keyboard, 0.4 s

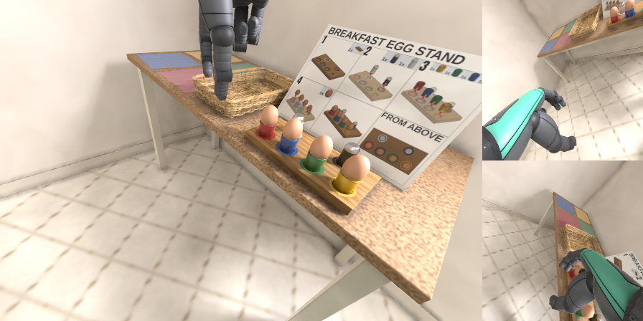R -21 83 258, 1 100 -1, -21 1 98, 58, tips 15 10 124, 24 83 125, 6 83 125, -10 40 66, -22 39 59. L -420 117 20, 1 100 1, -5 1 -100, 62, tips 15 -8 124, 24 -85 126, 6 -85 125, -10 -41 66, -22 -39 59. Base. Head -18 20. Camera 1104, 8 65 76, 99 -12 0

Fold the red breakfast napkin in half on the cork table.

L> x1 B 7 11 -0.5
